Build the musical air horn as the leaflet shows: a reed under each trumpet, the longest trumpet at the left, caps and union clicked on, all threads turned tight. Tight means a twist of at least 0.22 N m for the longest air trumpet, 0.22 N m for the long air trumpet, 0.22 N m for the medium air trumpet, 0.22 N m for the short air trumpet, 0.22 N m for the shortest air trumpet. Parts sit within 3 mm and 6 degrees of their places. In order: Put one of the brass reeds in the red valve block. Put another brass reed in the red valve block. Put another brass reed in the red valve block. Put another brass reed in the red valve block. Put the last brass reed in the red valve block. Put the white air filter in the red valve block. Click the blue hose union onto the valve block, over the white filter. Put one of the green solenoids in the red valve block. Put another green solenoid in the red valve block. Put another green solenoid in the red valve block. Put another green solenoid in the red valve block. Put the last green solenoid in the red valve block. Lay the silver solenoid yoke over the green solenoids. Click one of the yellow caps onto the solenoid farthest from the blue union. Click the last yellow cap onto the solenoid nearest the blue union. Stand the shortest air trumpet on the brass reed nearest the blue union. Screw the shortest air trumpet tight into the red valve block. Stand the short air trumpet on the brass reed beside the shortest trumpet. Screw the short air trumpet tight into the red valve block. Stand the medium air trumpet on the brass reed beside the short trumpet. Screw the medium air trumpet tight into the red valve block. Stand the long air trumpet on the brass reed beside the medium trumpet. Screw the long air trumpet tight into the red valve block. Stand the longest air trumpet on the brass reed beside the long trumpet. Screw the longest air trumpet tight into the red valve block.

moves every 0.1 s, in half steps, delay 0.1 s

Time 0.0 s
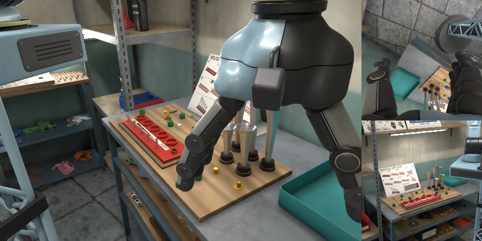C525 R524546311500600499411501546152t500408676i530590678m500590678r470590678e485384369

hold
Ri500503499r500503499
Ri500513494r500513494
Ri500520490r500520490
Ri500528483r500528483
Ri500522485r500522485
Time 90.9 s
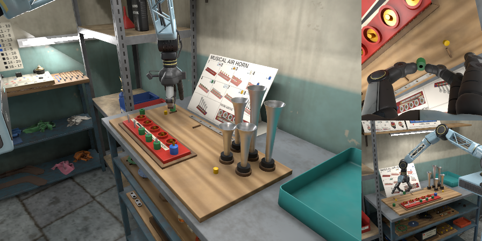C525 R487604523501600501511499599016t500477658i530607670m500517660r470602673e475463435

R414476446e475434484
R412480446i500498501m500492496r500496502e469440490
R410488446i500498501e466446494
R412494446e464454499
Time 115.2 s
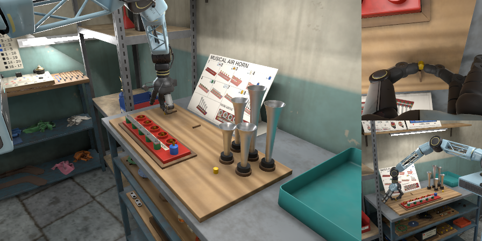C525 R480621545500600500460500592009t500481657i530622659m500514659r470620661e471487449

Rt500512494i500492506m500480489r500495503
R498490500t500513494i500492506m500479488r500497502e506496494
R498474498t500514493i500492505m500478487r500499500
R491458491i500492505m500477486
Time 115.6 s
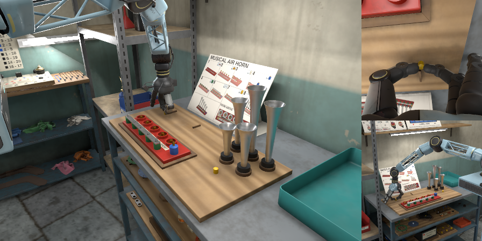C525 R480620545500600500460500592009t500482657i530613667m500514660r470607671e471487449

R479446483t500514492i500493504m500477485
R460442471i500492504r500504497
R441444456
R428452443i500494503r500505497
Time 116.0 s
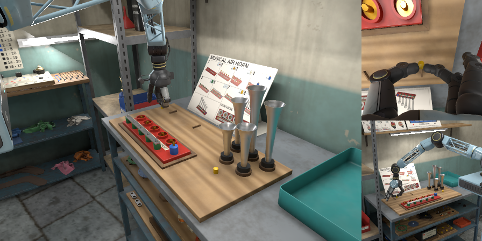C525 R474609540501600501460499592008t500482658i530602673m500514660r470603674e470471444

R421460437i500494503e492426473
R419472438498500502500e488436477
R419480436e479438483
R419488438e475446490
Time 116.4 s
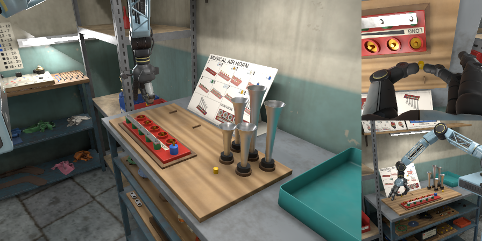C525 R457601528501600501460499592008t500482658i530596676m500514660r470607671e467455439

R424498441e476458496
R440510452e478476504
R460520469e485494509
R479520483e495506508
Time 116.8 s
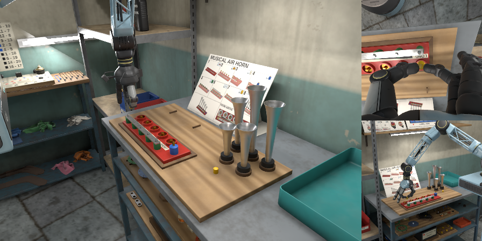C525 R443601517500600501460499592008t500482658i530595676m500514660r470608671e462448440

R493512492e500506504
Re502504502
hold
hold
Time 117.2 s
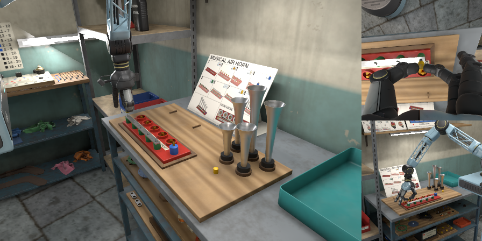C525 R441604515500600500460500592008t500482658i530595676m500514660r470608671e462449440

R500500500502500500500
R500502500504500500500
R500506498
R500510498502500500500
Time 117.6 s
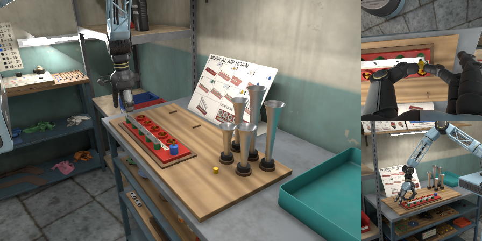C525 R441604515500600502460498592008t500482658i530595676m500514660r470608671e461448440

R500516500
R500520500
R500520500
R500516500
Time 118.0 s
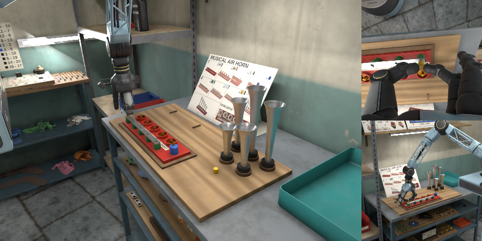C525 R441607515500600503460498592008t500482658i530595676m500514660r470608671e461450441

R500508500
hold
R498502500
R498498500
R498494500
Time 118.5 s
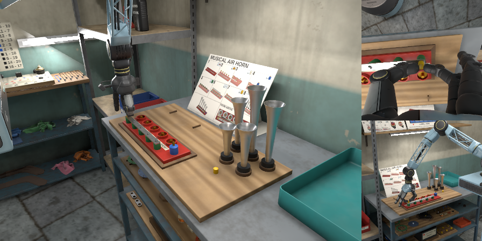C525 R441608515500600503460498592008t500482658i530595676m500514660r470608671e461451442

R498490500
R498488500
hold
hold
Rt500516490m500476483
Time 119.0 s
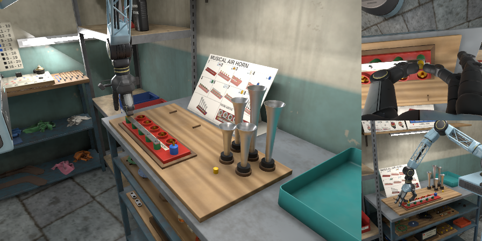C525 R441608515500600503460498592008t500482659i530595676m500513661r470608671e461450442

R500494500t500513493m500481488
R500496500t500504498m500493497
R500500500t500499500m500501500
hold
R500496498t500499499m500502499
R502478498t500498500m500502500
R504460496t500497500i500507497m500505500r500504497
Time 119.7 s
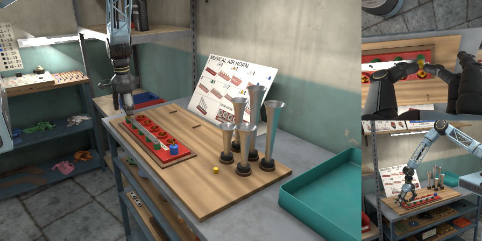C525 R441606515500600503460498592010t500480659i530595676m500514661r470608671e461449441

R511444485t500494500i500517491m500507500r500508495e508462465
R522436474500498500500t500495499i500517490m500508499r500506496e513454451
R541440455502496498500t500497499i500515490r500511491e520450438
R554450440502494498500i500513490m500503500r500510492
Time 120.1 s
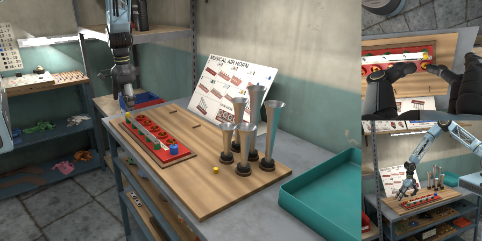C525 R446593510501600504459497591023t500475658i530613667m500522660r470615665e463439431

R563464429502492498500i500511491r500509492
R569476425502492498500i500508494r500506495
R570486421502490498500
R572492421504488498500i500502498
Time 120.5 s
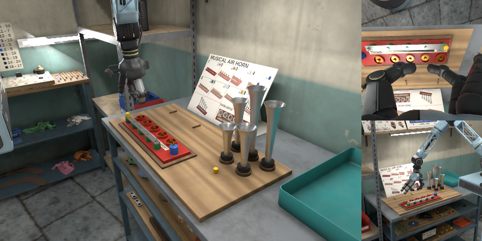C525 R460588494503600506452496588024t500475658i530624657m500523660r470625657e468430416

R572498421504488498500e531482430
R570504421504488498500e533488431
R570508421504488496500e529490434
R572510421504488496500e527492436
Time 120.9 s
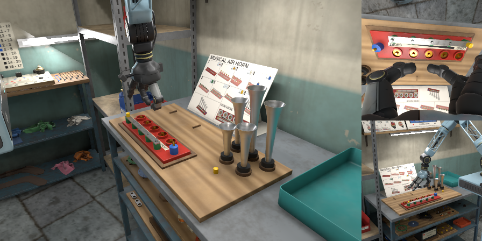C525 R475588477504599510444494583024t500475658i530624657m500523660r470625657e475427401

R570514421504488498500
R571516423504488498500
R571520423506488498500
R571522423506488498500
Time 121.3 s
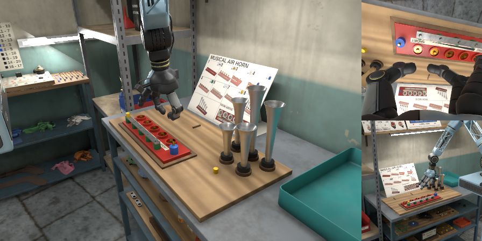C525 R489591463505599513438493578024t500475658i530624657m500523660r470625657e479426391

R568526421506488498500e535518429
R569528425506488496500e535522427
R569532425504488496500e537528427
R569534427504488498500e537534425
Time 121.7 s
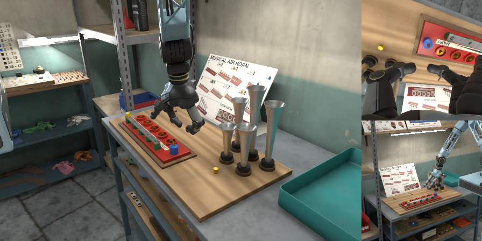C525 R503597446506598518430491571024t500475658i530624657m500523660r470625657e487430375

R567540427506488498500e537540423
R565546429506490498500e537548423
R559550434504492498500e535554431
R552556442504492500500e532556444
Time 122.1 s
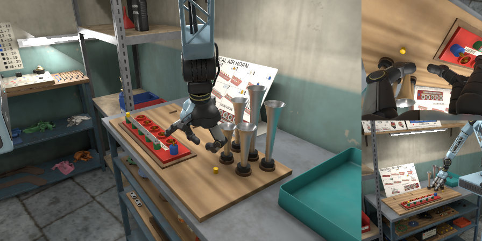C525 R519607429505597522424490564024t500475658i530624657m500523660r470625657e497442354

R535554461e526546472
R519544479e518532497
R508524493500500498500e507514510
R502508498e501502510
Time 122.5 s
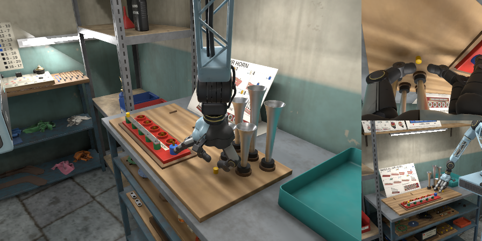C525 R524616424504597523423489562024t500475658i530624657m500523660r470625657e501450350

Re499496508
hold
R500502500t500502500m500498500
R502512500t500505500m500495500
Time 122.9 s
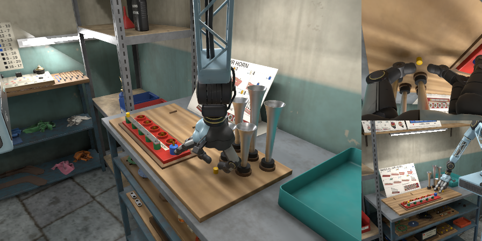C525 R524617423505597523422489562024t500475658i530624657m500522660r470625657e501450351

R504522498m500495500
R504522500t500504500m500495500
R502514500t500503500m500495500
Rt500503500m500495500
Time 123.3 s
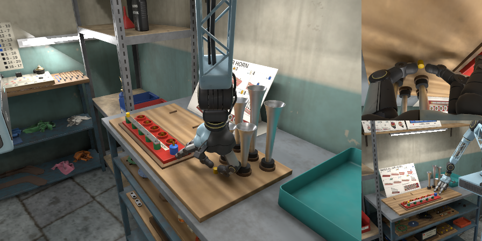C525 R525621423505597523422489562013t500480658i530624657m500516660r470625657e503453353

Rt500503500m500495500
Rt500501499i500500501m500496498
Rt500501498i500497503m500495497r500498502
Rt500503498i500495505m500494497r500497503
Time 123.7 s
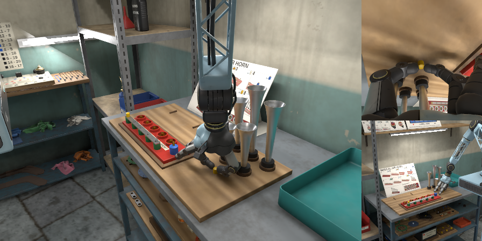C525 R525621423505597523422489562010t500481658i530624657m500514660r470624657e503453353

Ri500494505
Ri500496503r500497502
R500498500i500499501
R496484502i500498501r500498502
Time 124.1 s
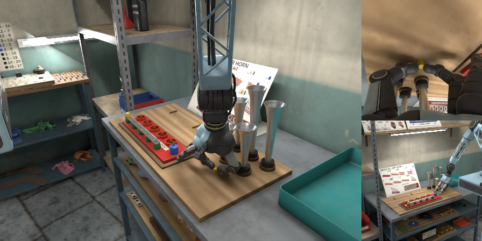C525 R525620423505597523422489562009t500481658i530619662m500513660r470620661e503453353

R490466505r500497503
R473446512e476454500
R453434521t500505498i500498501m500493497r500499501e465438515
R436432531i500498502e458428533
